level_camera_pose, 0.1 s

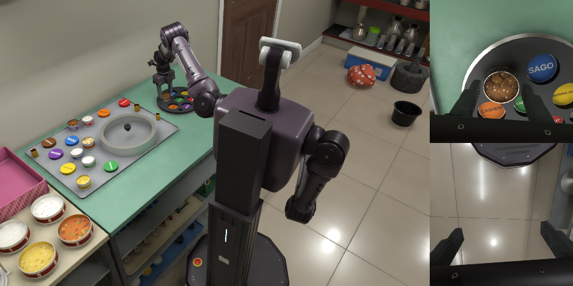R 425 1119 1097, 0 100 0, -86 0 51, 110. L -229 994 1486, 0 100 0, 68 0 74, 58. Base. Camera 1851, 2 67 74, 100 -3 0
R606780524500600500414500551110 L443748621500600500568500574058 B500500500

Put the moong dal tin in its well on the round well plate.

L442737621500600500567500574068
